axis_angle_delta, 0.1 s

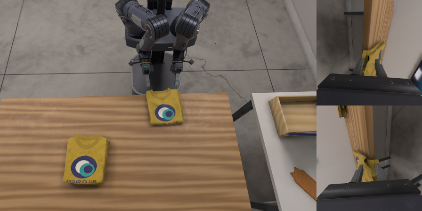R 431 -99 823, 91 10 -40, -40 1 -92, 36. L 432 73 828, 91 -11 -40, 40 0 92, 33. Base. Camera 988 -138 1892, -36 8 -93, 6 100 6

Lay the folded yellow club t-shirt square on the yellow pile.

right position: 1.9 0.2 -0.5; rotation: -0.10 -0.99 -0.02 2.9
left position: 1.8 -0.4 -0.5; rotation: 0.05 -1.00 0.00 3.0; gripper: 3.3
